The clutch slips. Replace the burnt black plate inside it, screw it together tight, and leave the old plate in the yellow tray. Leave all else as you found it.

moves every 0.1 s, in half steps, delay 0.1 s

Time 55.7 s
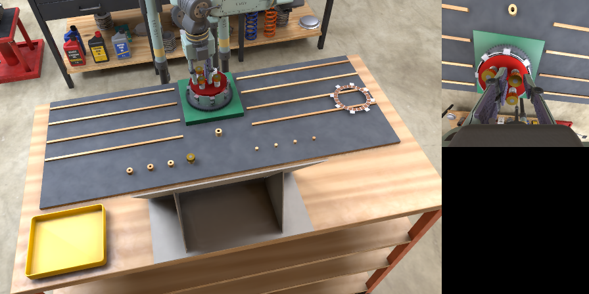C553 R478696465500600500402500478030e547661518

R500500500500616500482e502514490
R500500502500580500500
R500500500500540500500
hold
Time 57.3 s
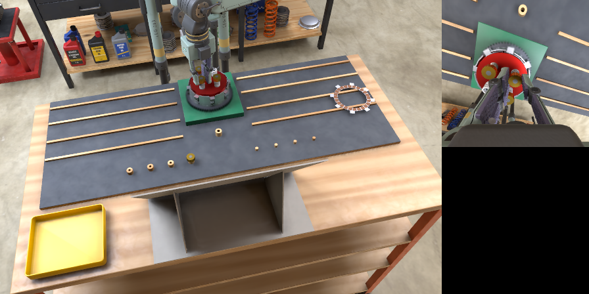C553 R478696465500600500426500433022e544651525

R500500500500376500500e502506496
R500500500500378500500e502508494
R500500500500378500500e500506494
R500500500500376500500e498494502
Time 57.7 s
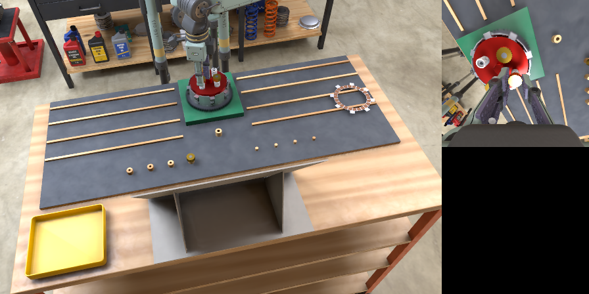C553 R478696465500600500505500400022e545652524

R498500500500374500500e498492504
R498500500500376500500e498498500
R498500500500378500500e502506496
R500500500500374500500e504508496
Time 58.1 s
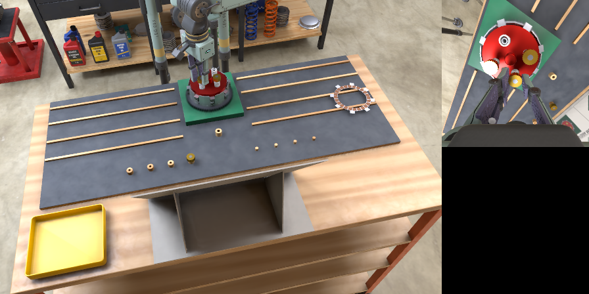C553 R478696465500600500574500433022e544651525

R500500500500376502500e502506496
R498500500500378500500e498494504
R498500498500378500500e498492504
R498500498500374500500e502500502
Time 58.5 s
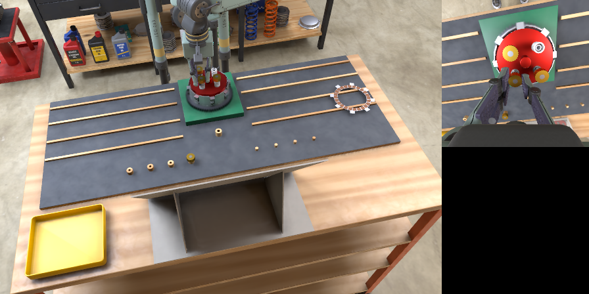C553 R478696465500600500596500527022e544651524

R500500498500376500500e502506496
R500500498500378500500e504508496
R500500498498376500500e498496502
R500500498498374500500e496488508
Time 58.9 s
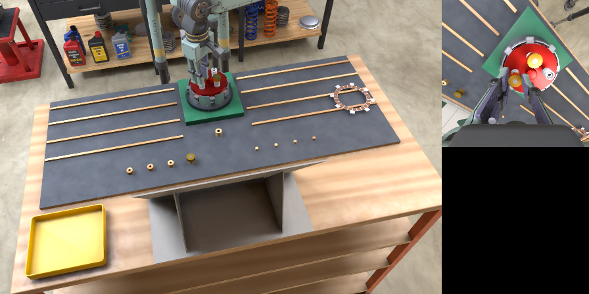C553 R478696465500600500540500592022e544651524

R500500498500384500510e494482512
R500500498500420500507e494484510
R500500498500470500500
R500500500500536500500
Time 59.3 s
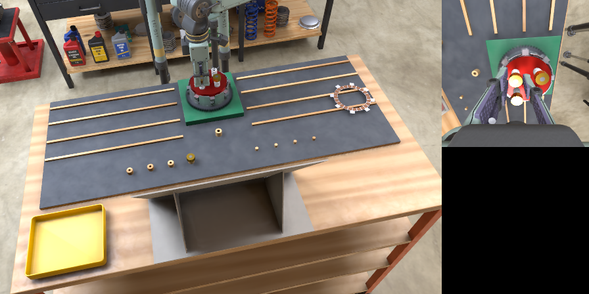C553 R478696465500600500483500599030e543649526

R500500502498592500500
R500500500498618500500e519572454
R500500500500622500500e511552464
R500500500500624500500e502522484
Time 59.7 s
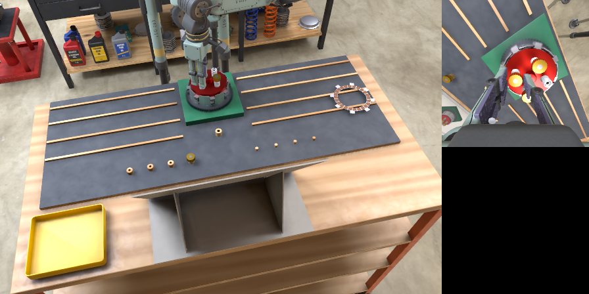C553 R478696465500600500555500584030e546660519

R500500500500624498500e500508492
R500500500500626498500e500502496
R500500500500626500500e500496502
R500500500500624500500e500498502
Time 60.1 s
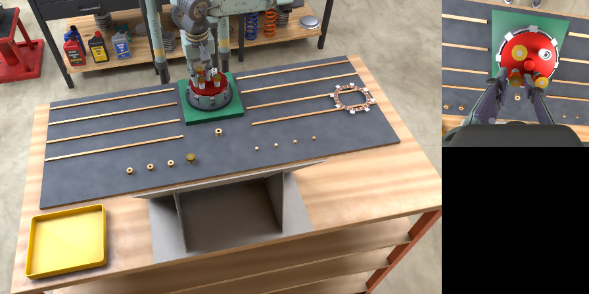C553 R478696465500600500598500520030e546661518

R500500500500622500500e500502500
R500500500500626500500e500506496
R500500500500622500500e500500500
R500500500500626500500e500494504
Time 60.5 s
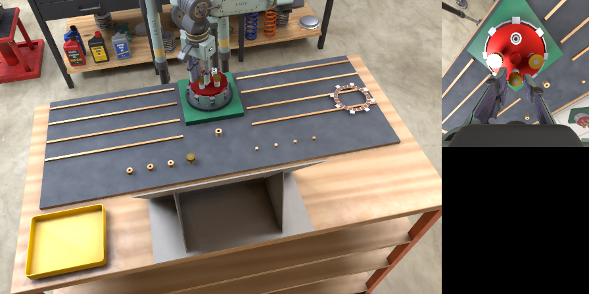C553 R478696465500600500570500429030e547661518

R500500500500626500500e498490506
R500500500500622500500e500504498
R500500500500622500500e500506496
R500500500500626500500e500500500
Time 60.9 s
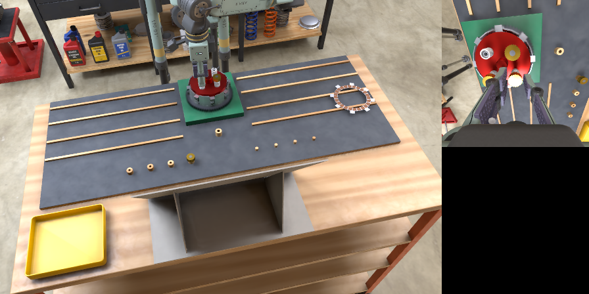C553 R478696465500600500489500401030e547661518

R500500500500626500500e500496502
R500500500500624500500e500498500
R500500500500624500500e500506496
R500500500500624500500e500504498
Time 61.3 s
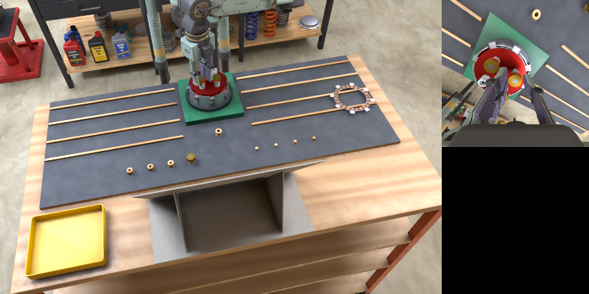C553 R478696465500600500415500448030e547661518

R500500500500622500500e500496502
R500500500500624500500e500498500
R500500500500618500482e500508494
R500502500500580500500
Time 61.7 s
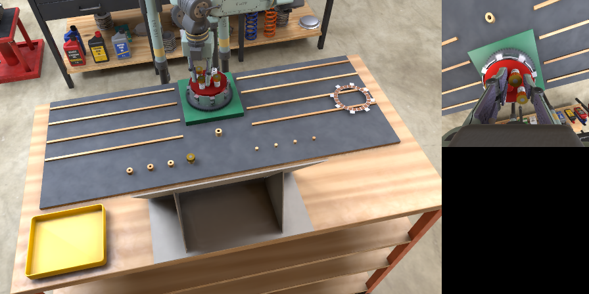C553 R478696465500600500403500522030e547661518

R500500500
R500500500500468500500e498476516
R500500500500416500500
R500500500500388500500
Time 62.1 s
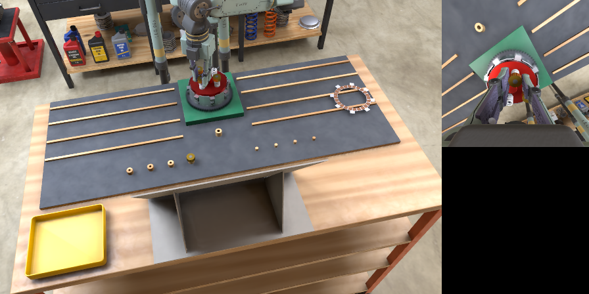C553 R478696465500600500402500519023e546658520

R500500500500384500500e487452532
R500500500500386498500e492470518
R500500500500388500500e496488506
R500500500500388500500e500500500
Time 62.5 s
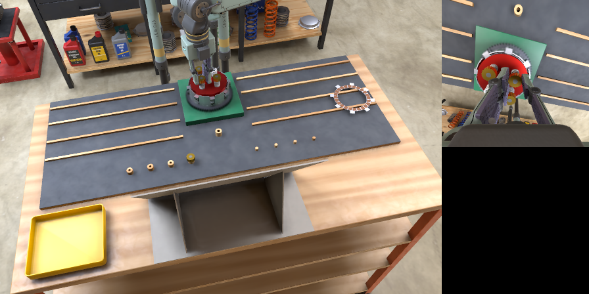C553 R478696465500600500413500450023e544652524

R500500500500384500500e500504496
R498500500500386500500e500498500
R498500500500384500500e500502496
R498500500500384500500e502506496
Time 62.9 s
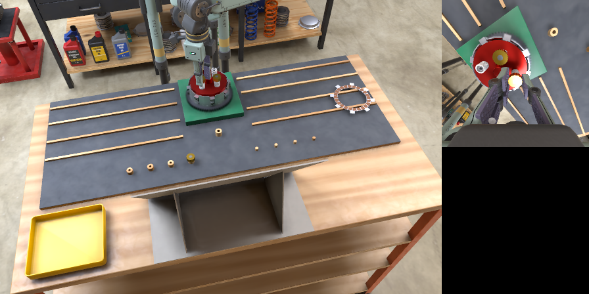C553 R478696465500600500488500401023e544651524

R498500500500386500500e502508494
R498500500500386500500e502504496
R498500500500386502500e498498500
R498500500500388502500e498496502
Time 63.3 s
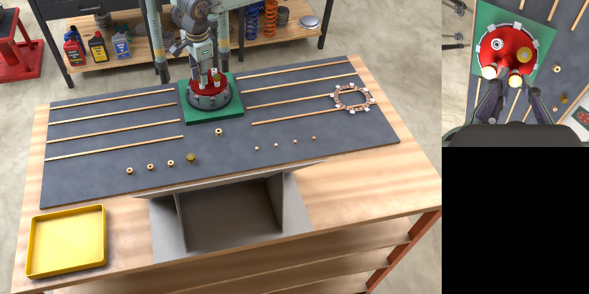C553 R478696465500600500565500424023e545652524

R498500498500384500500e502502500
R498500498500386500500e500504496
R498500498500386500500e500500500
R498500498500386500500e500496502
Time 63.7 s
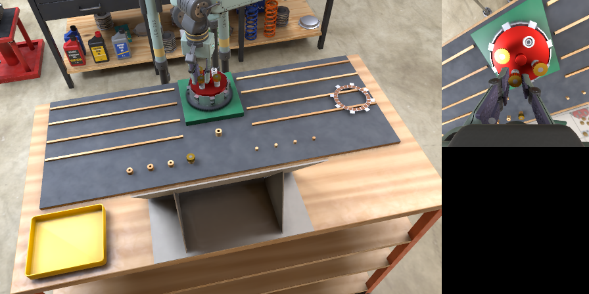C553 R478696465500600500600500496023e544652524

R500500498498386500500e500500500
R500500498498388500500e502504498
R500500498500384500500e500500500
R500498498500382500500e496492504
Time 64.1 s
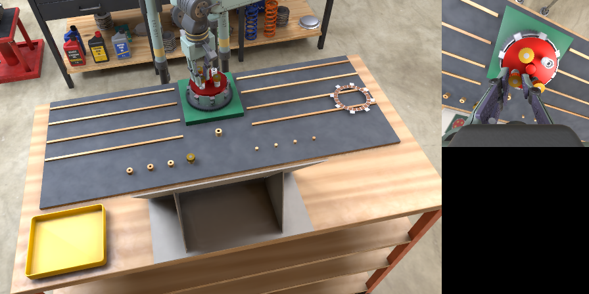C553 R478696465500600500578500563023e545652524

R500496498500378500500e496492504
R500494498500378500500e498498500
R500492498500384500500e496486508
R500492498500424500500e494480510
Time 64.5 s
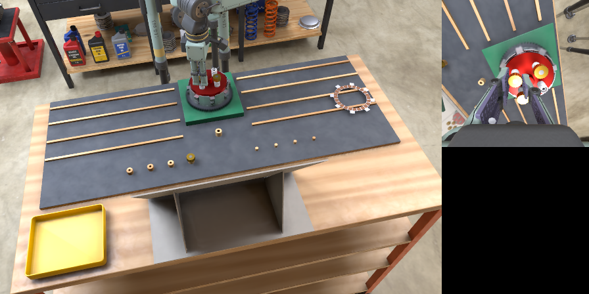C553 R478695465499600500493499600023e544650525

Re496488506
R500500500500494500500
hold
hold
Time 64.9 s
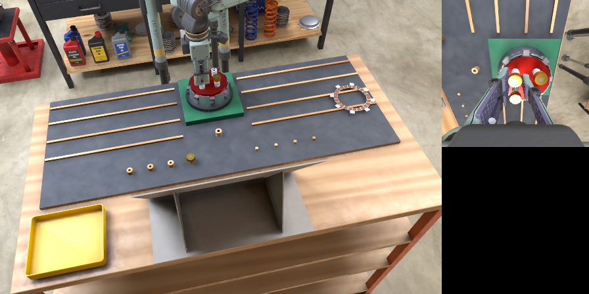C553 R478695465500600500480500598023e543648526

hold
hold
R500482500
R500464498500504500500
R494458486500518500500
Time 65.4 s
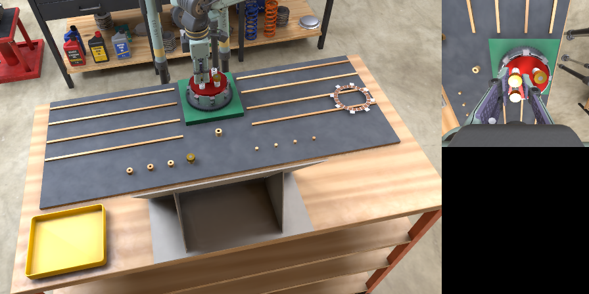C553 R478691465500600500481500598023e543647526

R489466470500538500500
R481482446500568498500e486524424
R473500429498590500500e482542404
R470514419500600500500e476550397
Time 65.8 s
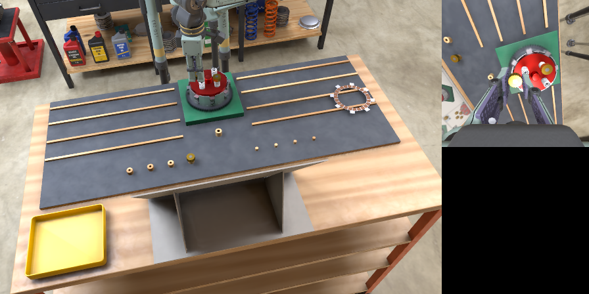C553 R474687455500600501524500597023e540651512

R470520417498604500500e470550403
R473522427498606500500e469532427
R477524442498606500500e473518451
R477526440498608500500e473520453
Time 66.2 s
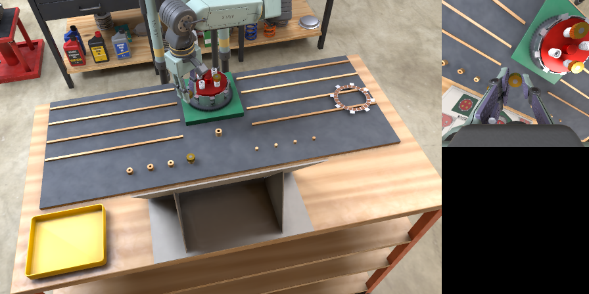C553 R469691441500600501579499562023e535658498

R473532431498606500500e467514453
R472534425498608500500e463518449
R472534425498610500500e459508455
R474534425498608502500e459512455
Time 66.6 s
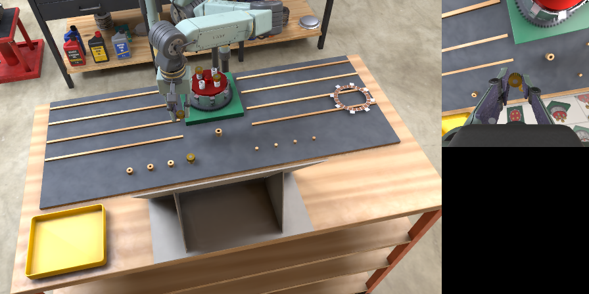C553 R463698425500600501598500480023e525662485

R474534423498608502500
R473534427498608502500
R477532438498602500500e459508467
R483528454496578500500e468498479
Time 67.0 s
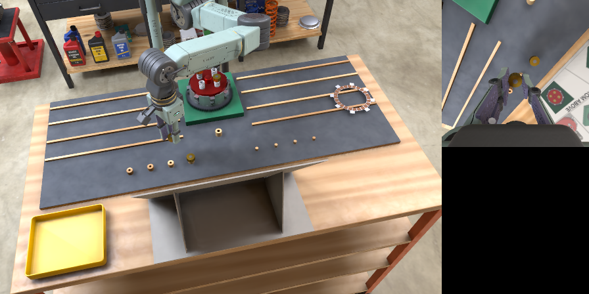C553 R458705410500600501557501418023e516666476

R489524466496550500500
R494534480498522500500
R496542488
R498540496
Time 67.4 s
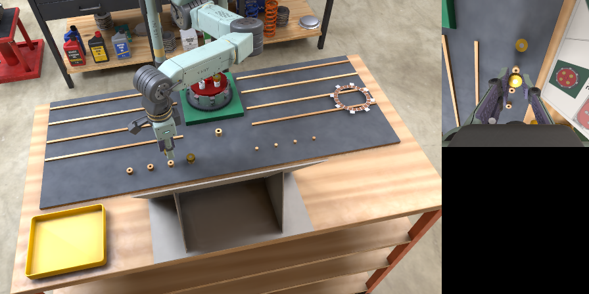C553 R456712405500600500537500407023e513669473

R500534500500500500500
R500528500
R500522500
R500520500
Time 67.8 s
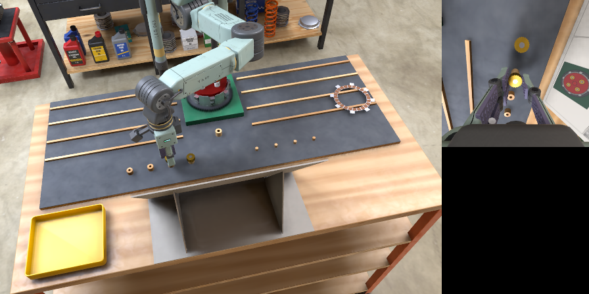C553 R456718405500600500537500407023e514671473

R500520500
R500514500
hold
hold
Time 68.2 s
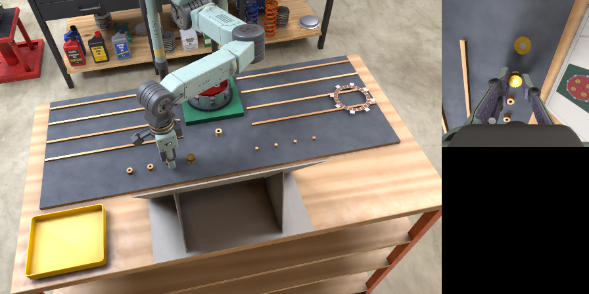C553 R456721405500600500537500407023e514673473

R500500500500500500510
R500500500500500500508
hold
hold
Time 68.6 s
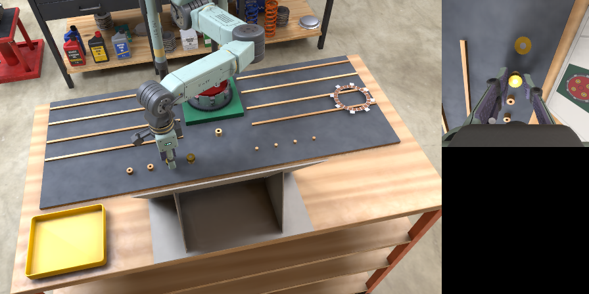C553 R456721405500600500537500407030e514673473

R500490500
R500472500
R502456506
R506448518500502500500
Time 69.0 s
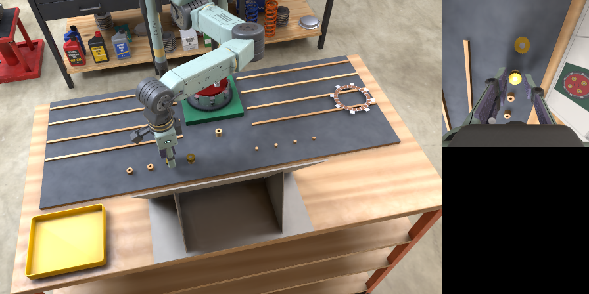C553 R456717405500600500537500407031e514672473

R511450536500522500500
R515460550500558500500
R519464568500586500500e545484539
R524458587502600500500e553472553
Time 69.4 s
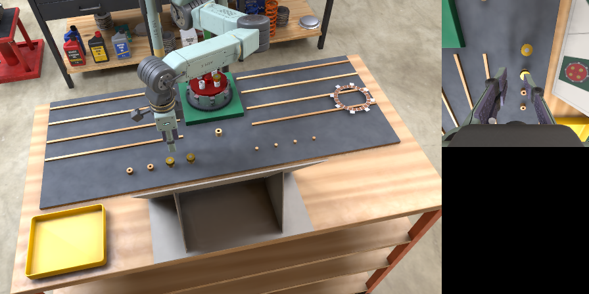C553 R459707416500600499502499400031e520666479

R528452599502604500500e555478557
R528452599502602500500e551474561
R526460593502602500500e545478559
R522464582502604500500e537484551
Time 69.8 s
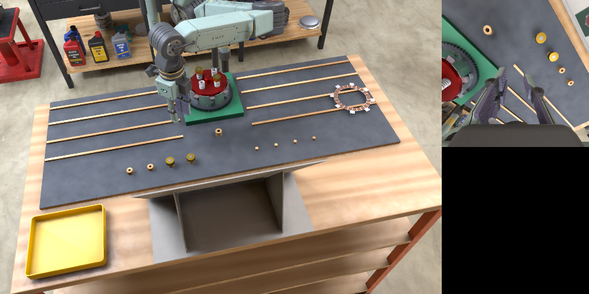C553 R464698433500600499442499418031e529662489

R522468580502602500500e533490549
R524472583502596500500e533488555
R526474595502594500500e537492563
R528476601502588500500e537488573
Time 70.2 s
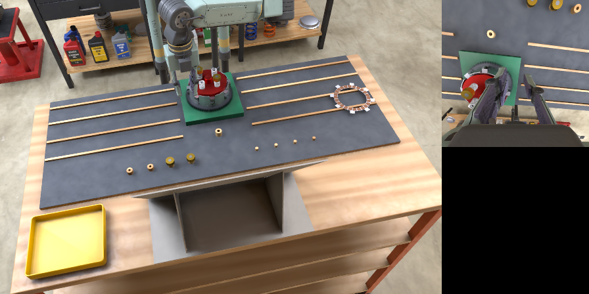C553 R469692451500600499403499477031e537659501

R530480603502586498500e536486583
R526486595502580498500e533500571
R520492576502568500500e525520543
R515496554504552500500e519520526
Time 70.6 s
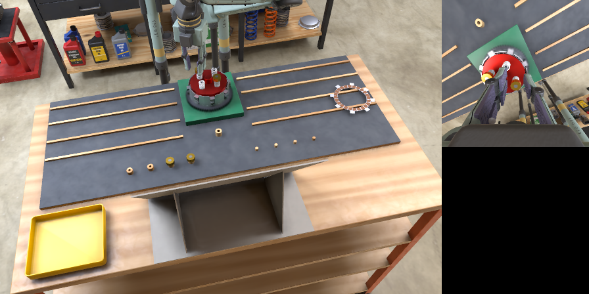C553 R475688472500600499409501540031e546659518

R509498532504534500500e510508518
hold
hold
hold
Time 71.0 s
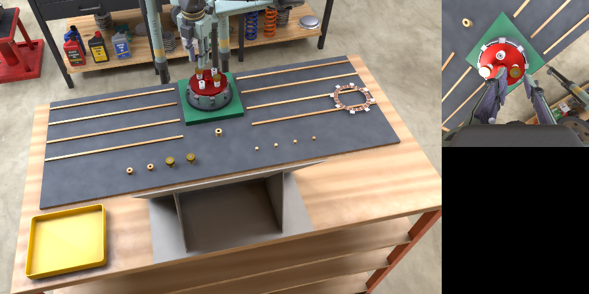C553 R476688477500600500416500554031e547660521

R500512500
R500526500
R500530500
R500526500
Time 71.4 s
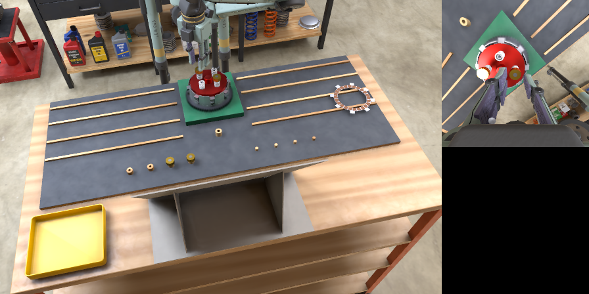C553 R476692477500600500416500554031e548663520

R500522500
R500518500
R500516500
R500514500
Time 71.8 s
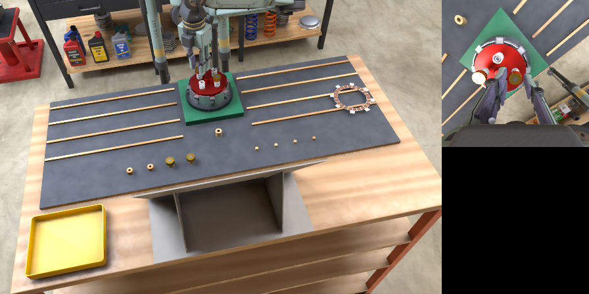C553 R476696477500600500416500554031e549665520

R500508500
hold
R500500500
R500500500500500500481
hold
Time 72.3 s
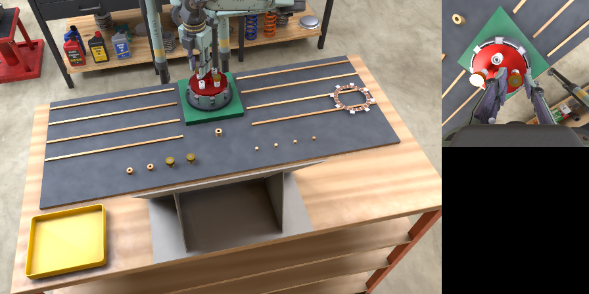C553 R476697477500600500415500553031e549666520

hold
hold
hold
hold
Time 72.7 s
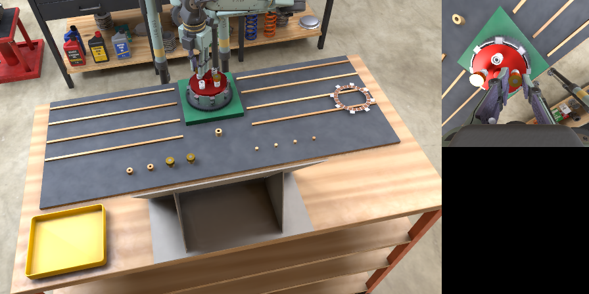C553 R476697477500600500416500554023e549666520

hold
hold
hold
hold
R500500500500484500500
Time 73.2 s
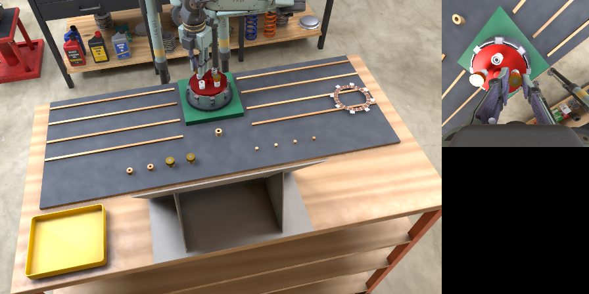C553 R476697477500600500416500554023e549666520

R500500500500464500500e498472522
R500500500500438500500
R500500500500418500500
R500500500500396500500e485432552
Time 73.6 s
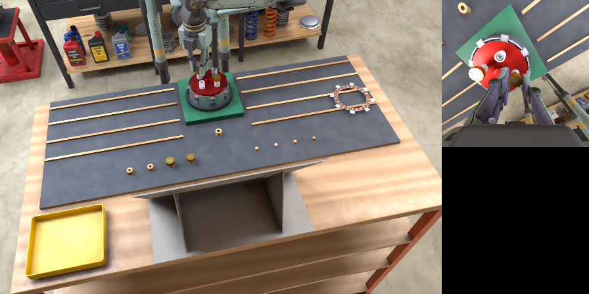C553 R476697477500600500405500532023e548661524

R500500500500384500500e485446540
R500500500500376500500e492474520
R500500500500374500500e496494504
R500500500500376500500e500504496
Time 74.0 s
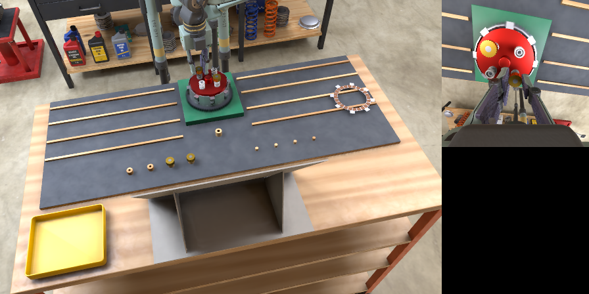C553 R476697477500600500416500446023e546651532

R500500500500374500500e500504494
R500500500500378500500e498498498
R498500500500376500500e496492502
R498500500500376500500e498500496
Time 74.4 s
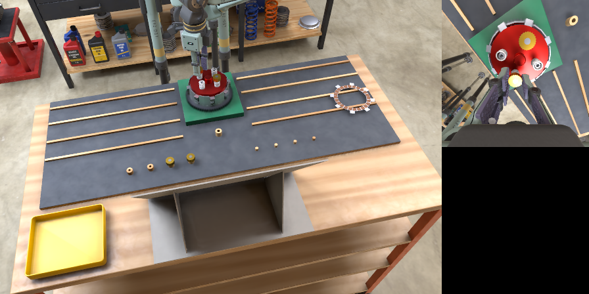C553 R476697477500600500478500402023e546652531

R498500500500374500500e500502496
R498500500500376500500e498498498
R498500500500378500500e500496504
R498500498500376502500e500502500
